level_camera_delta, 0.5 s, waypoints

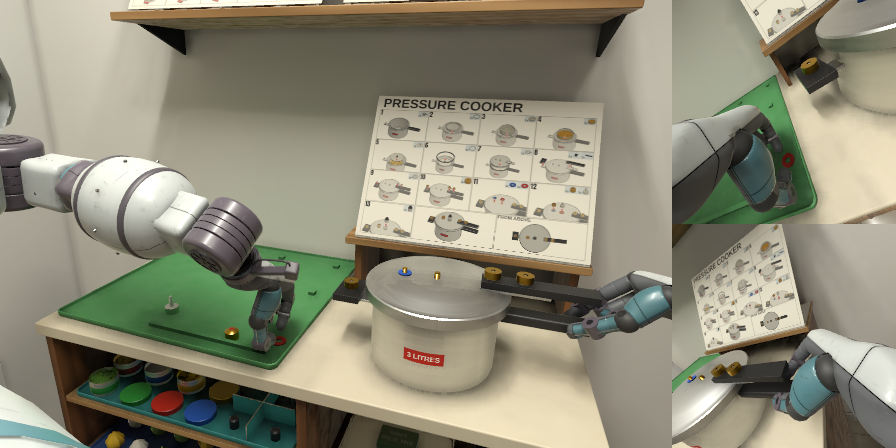R 363 346 588, -78 57 28, 33 0 94, 11, tips 23 36 153, 23 80 154, 9 55 78. L -101 438 683, -1 100 -1, -25 -1 -97, 16, tips 24 -32 133, 26 -84 135, 8 -54 93. Base. Camera 455, 0 32 95, 100 -1 0

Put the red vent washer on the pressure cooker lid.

R500500500500500500489t502529490i505470488m500500500 L506507503501500500500t500500500i500500500m500500500 B500500500
